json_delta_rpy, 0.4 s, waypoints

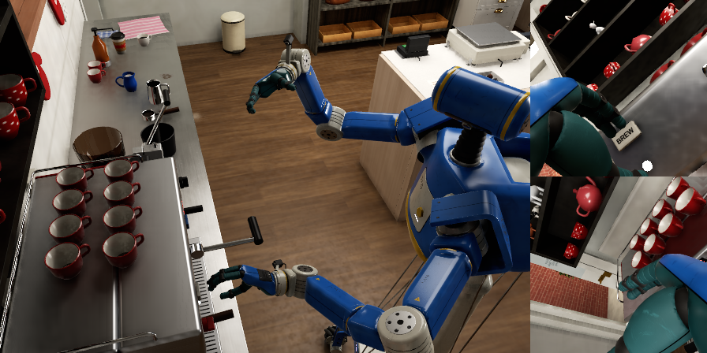R 579 -25 1634, -23 96 17, 89 28 -37, 96, tips 15 -12 123, 21 106 124, 4 106 125. L 680 345 1299, 88 31 -37, -35 -12 -93, 52, tips 16 -14 124, 21 -81 125, 4 -80 126. Base. Camera 505 945 2257, 7 -73 -68, -100 -9 0

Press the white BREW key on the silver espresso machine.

{"right": {"position": {"x": 0.1, "y": 0.2, "z": 0.0}}, "left": {"position": {"x": 21.8, "y": 7.1, "z": -2.6}, "rotation": {"roll": 0.0, "pitch": 0.0, "yaw": -0.1}, "thumb": {"thumb_x": 0.0, "thumb_y": 0.3, "thumb_z": 0.0}, "index": {"index_x": 0.1, "index_y": -0.3, "index_z": 0.5}, "middle": {"middle_x": 0.0, "middle_y": 0.1, "middle_z": 0.0}}, "base": {"forward": 0.0, "left": -0.1, "turn_left": 0.0}}
